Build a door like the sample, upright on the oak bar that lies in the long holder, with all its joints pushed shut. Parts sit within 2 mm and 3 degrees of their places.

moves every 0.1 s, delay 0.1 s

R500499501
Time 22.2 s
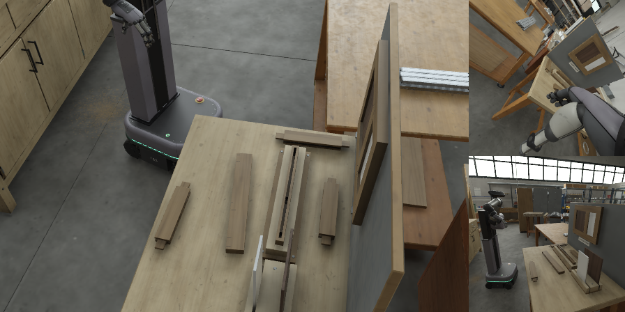C547 R426708557500600500588500452081t513490603i518589604m503590605r489590602e431654633

B500498501
B501494502
B503488504
B504481506
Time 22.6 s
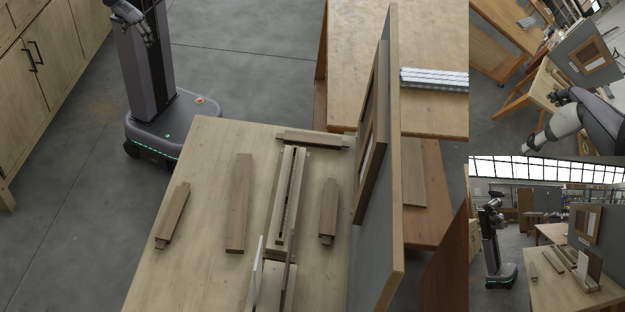C547 R426707556500600500588500453081t513490603i518589604m503590605r489590602e430654632

B505475508
B507470510
B508464513
B509459515
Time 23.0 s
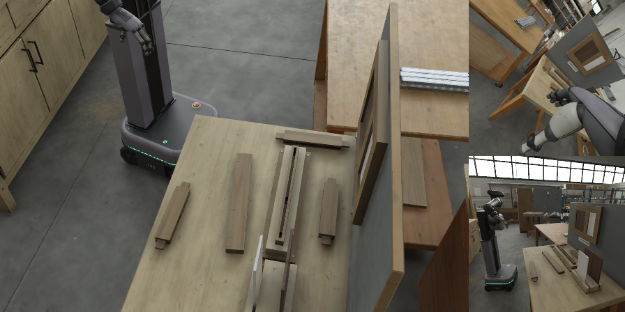C547 R426707544500600500589500455081t513490603i518589604m503590605r489590602e429654622

R501500500 B510454516
B512450517
B513446518
B513442520
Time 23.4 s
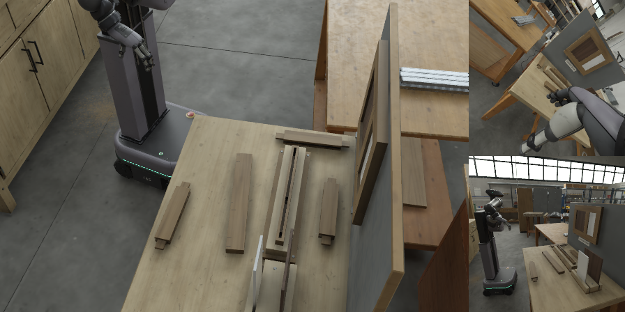C547 R430707522500600500592500460081t513490603i518589604m503590605r489590602e428654598

B514438521
B515435523
B516433523
B516431524
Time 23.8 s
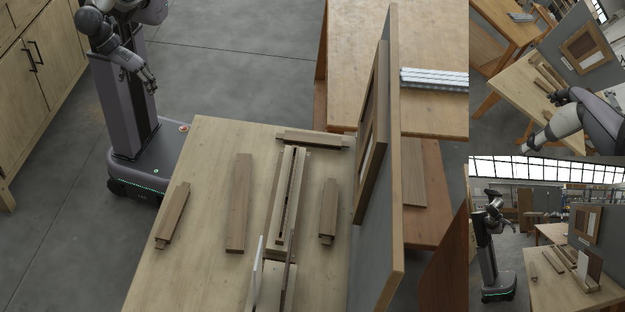C547 R434708499500600500594500466081t513490603i518589604m503590605r489590602e428654578

B516430524
B516429525
B517429525
B517429524
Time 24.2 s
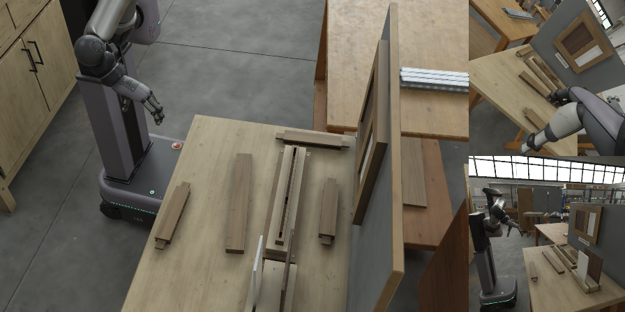C547 R442708470500600500596500473081t513490603i518589604m503590605r489590602e430654549

B516430524
B516431524
B516433523
B515435522
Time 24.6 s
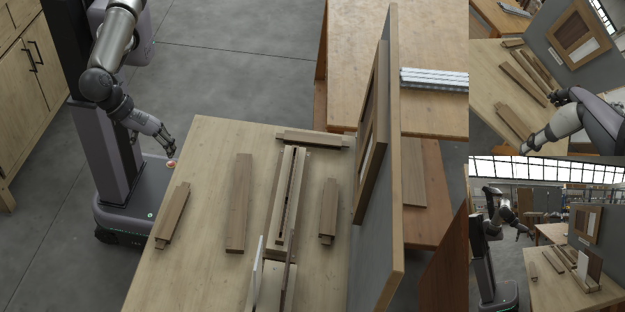C547 R453708439500600500598500481081t513490603i518589604m503590605r489590602e435654514

B514438522
B513441521
B512445519
B512449517
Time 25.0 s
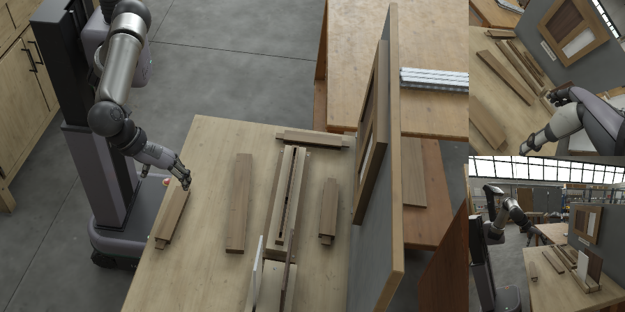C547 R462708419500600500599500486081t513490603i518589604m503590605r489590602e439654495

B511453516
B509458515
B508463513
B507469510
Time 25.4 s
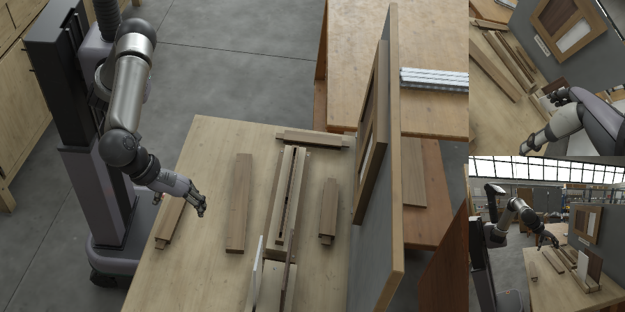C547 R471708400500600500600500492081t513490603i518589604m503590605r489590602e445654473

B506475508
B504481507
B503486505
B501492503
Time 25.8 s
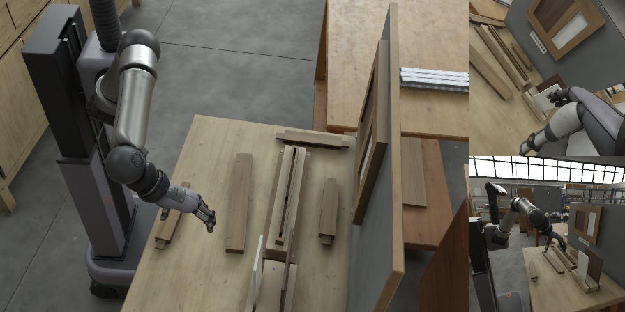C547 R475708393500600500600500494081t513490603i518589604m503590605r489590602e448654466

hold
hold
hold
hold
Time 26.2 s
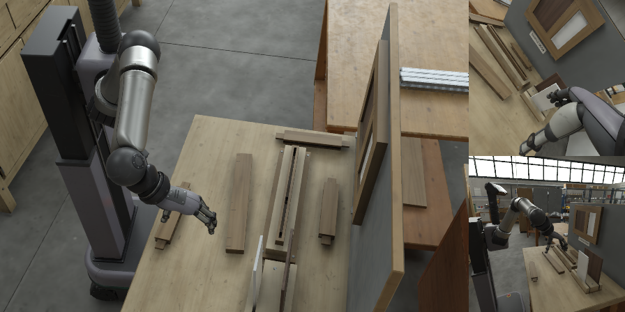C547 R476707392500600500600500494081t513490603i518589604m503590605r489590602e448654464

hold
hold
hold
hold
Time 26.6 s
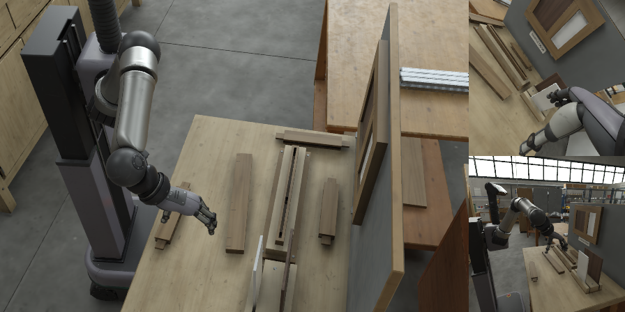C547 R476708392500600500600500494081t513490603i518589604m503590605r489590602e448654464

R500498501
R500492501e500493499
R500484501e500485499
R500475501e499477499
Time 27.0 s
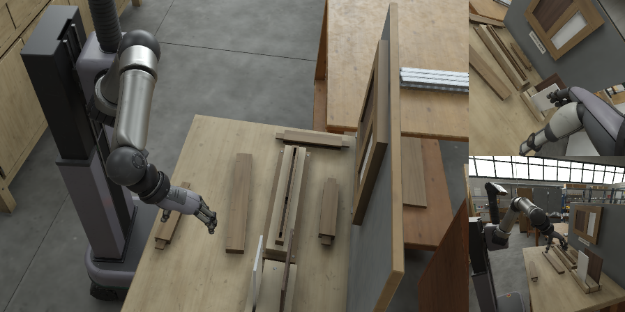C547 R476706392500600500600500494081t513490603i518589604m503590605r489590602e448653464

R500468502e499474500
R500468501e499473500
R500470501e499473499
R500473501e500474499
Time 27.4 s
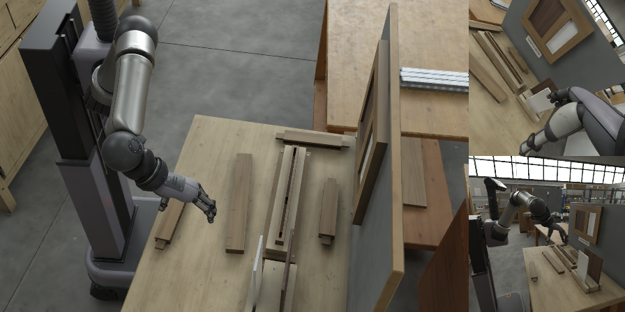C547 R476696392500600500600500494081t513490603i518589604m503590605r489590602e448645464

R500473501e500474499
R499473501e500474499
R499477502e501474499
R500484502e501479499
